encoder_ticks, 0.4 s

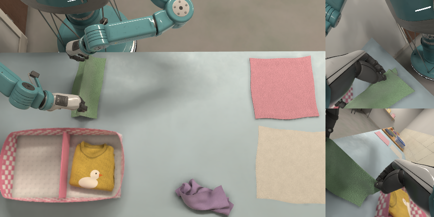R joints 91 4 -86 56 107 -55 -43, 570 82 883, 0 6 -100, 7 100 6, 0, tips 15 42 122, 17 58 125, 4 55 125. L joints 74 47 -72 125 87 -67 -22, 375 96 883, 1 6 -100, 7 100 6, 0, tips 15 -38 125, 21 -52 126, 4 -51 125. Torso joints 242. Base. Camera 859 390 2042, -23 0 -97, 1 100 0
3083,2099,1065,2689,3266,1420,1555,0,15,42,122,17,58,125,4,55,125,2895,2586,1234,3468,3036,1280,1793,0,15,-38,125,21,-52,126,4,-51,125,242,0,0,2048

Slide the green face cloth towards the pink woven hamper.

3093,2146,1091,2745,3288,1433,1557,0,19,65,111,20,37,116,4,47,120,2959,2538,1238,3472,3049,1203,1866,0,20,-72,109,19,-31,116,5,-41,119,242,0,0,2048
